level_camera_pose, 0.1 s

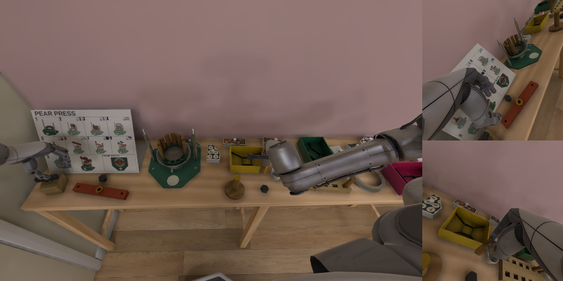R 216 608 432, 2 100 7, 26 -7 96, 0, tips 17 39 134, 17 60 135, 7 48 68, -12 47 60. L -530 541 350, 0 100 0, -48 0 -87, 48, tips 13 -18 134, 24 -83 136, 6 -83 135, -11 -84 131. Base. Head -15 48. Camera 1598, 0 75 67, 100 0 0
R554652358502600507526493596000t500500500i500500500m500500500r500500500 L368635337500600500452500413048t500500500i500500500m500500500r500500500 B500500500 E500500

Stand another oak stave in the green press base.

R539651360502600507530493595000t504533485i507467482 L367635337500600500452500413048r500499500 E501500
